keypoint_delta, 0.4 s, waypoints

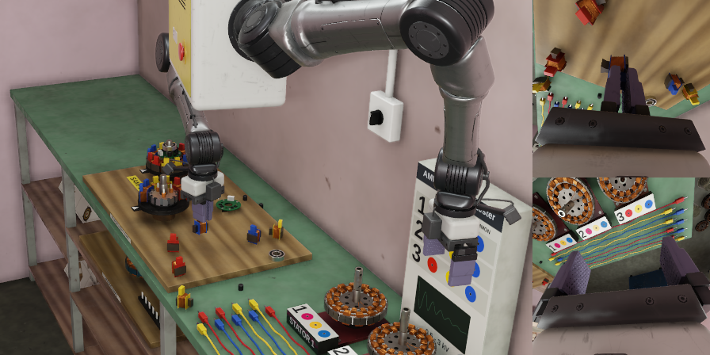R 338 759 1324, 0 100 0, 24 0 -97, 94. L -118 974 1895, 0 100 0, 69 0 72, 7. Base. Camera 1893, 1 42 91, 100 -4 0

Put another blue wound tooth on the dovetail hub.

R500500500 L481469561498499489501499509 B500500500
